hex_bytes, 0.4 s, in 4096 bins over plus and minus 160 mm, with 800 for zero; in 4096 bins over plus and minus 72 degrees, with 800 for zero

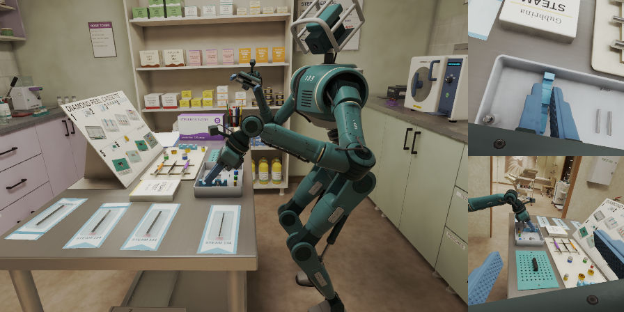R 41 98 1338, -29 7 -96, -88 -41 23, 110. L -85 333 780, -64 77 2, 4 1 100, 11. Base. Camera 367, -1 32 95, 100 3 0

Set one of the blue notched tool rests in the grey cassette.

8008008008008008000007DD80781C800800800FFF800800800
